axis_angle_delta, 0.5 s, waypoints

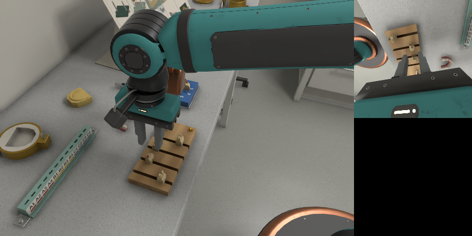R 604 49 75, 0 -1 -100, 100 1 0, 27. Camera 430 401 522, 23 -68 -70, -94 -34 3

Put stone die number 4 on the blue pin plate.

position: 0.1 1.8 -1.1; rotation: 0.25 0.04 -0.97 1.9
